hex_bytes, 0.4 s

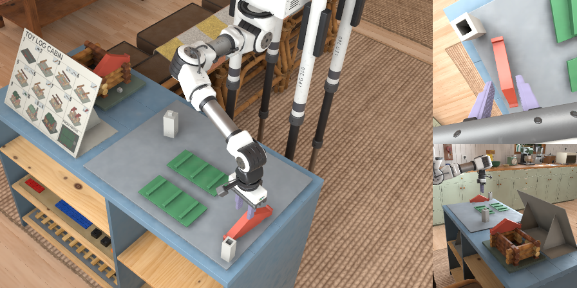R 144 1245 1001, 1 100 1, -66 0 75, 37. Base. Camera 1360, 3 70 71, 100 -5 0

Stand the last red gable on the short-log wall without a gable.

7F87F4A44800800800A91800800800
